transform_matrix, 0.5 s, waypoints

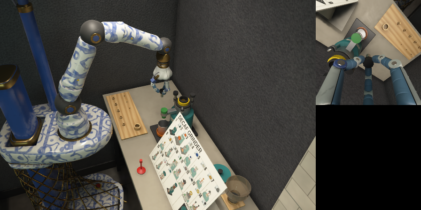R 486 154 1068, 0 -1 -100, -44 90 -1, 21, tips 0 -18 147, 16 9 147, -16 9 146. Base. Camera 376 -935 1957, 6 74 -67, 100 -6 2
matrix: -0.899 -0.438 -0.001 0.486 -0.438 0.899 -0.009 0.154 0.005 -0.008 -1.000 1.068; gripper: 0.021; thumb: 0.000 -0.018 0.147; index: 0.016 0.009 0.147; middle: -0.016 0.009 0.146
base: 0.000 0.000 0.000

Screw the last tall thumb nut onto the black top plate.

matrix: -0.267 -0.964 0.008 0.553 -0.964 0.267 -0.010 0.099 0.008 -0.011 -1.000 1.101; gripper: 0.006; thumb: 0.000 -0.006 0.141; index: -0.001 -0.001 0.138; middle: -0.001 0.001 0.138
